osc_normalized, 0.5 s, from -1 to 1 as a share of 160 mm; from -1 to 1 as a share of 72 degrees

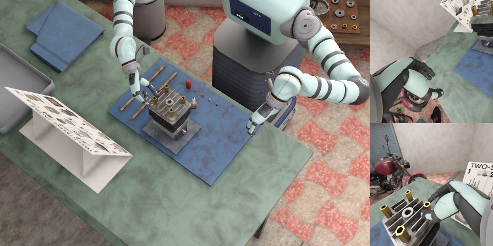R 641 -47 241, -24 73 -64, 95 31 0, 13, tips 13 21 104, 12 58 105, 5 36 62. L 538 305 286, 0 1 -100, -99 17 0, 34, tips 13 -16 104, 17 -63 105, 4 -63 105. Base. Camera 1276 623 1719, -37 -31 -87, -62 79 -2

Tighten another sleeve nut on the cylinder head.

[-0.009, -0.003, 0.002, 0.000, 0.000, 0.000, 1.00, 0.001, 0.034, -0.002, 0.008, -0.041, -0.001, 0.000, 0.000, 0.000, 0.000, 0.000, 0.000, 0.000, 0.000, 0.000, 0.15, 0.000, 0.000, 0.000, 0.000, 0.000, 0.000, 0.000, 0.000, 0.000, 0.000, 0.000, 0.000]
